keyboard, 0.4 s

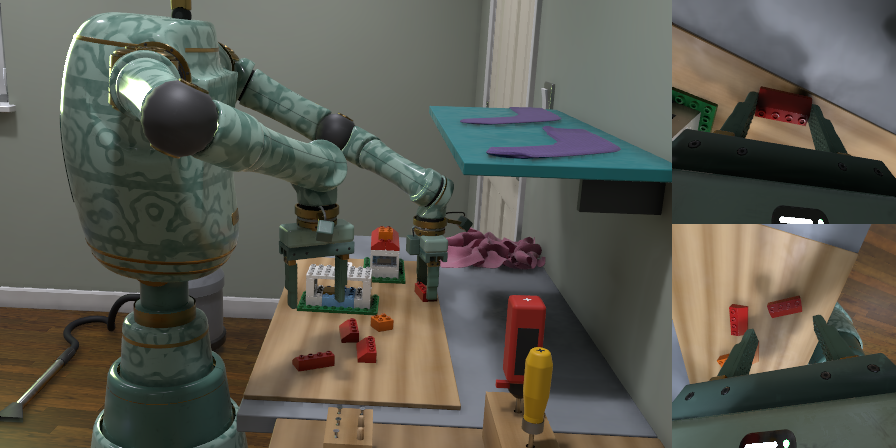R -21 418 1133, 1 100 0, -92 1 -39, 70. L 203 522 1485, 1 100 1, 17 1 -98, 63. Base. Camera 551, 1 25 97, 100 -2 0

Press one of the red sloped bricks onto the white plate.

L> r3 x10
